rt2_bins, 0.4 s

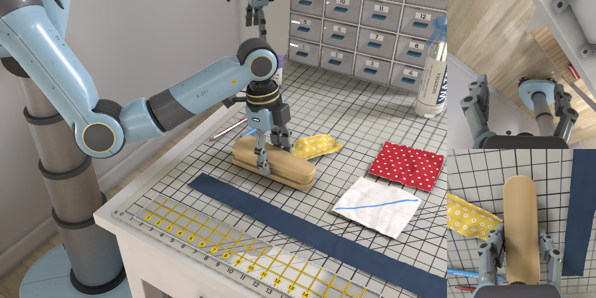R 493 -363 23, 12 -14 -98, -75 -66 0, 54. L 615 241 30, 0 0 -100, 0 -100 0, 104. Camera 265 -1106 665, 13 78 -61, 98 -20 -4

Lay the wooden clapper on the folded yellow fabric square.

0 128 128 143 128 128 128 181 128 128 128 128 128 128 0
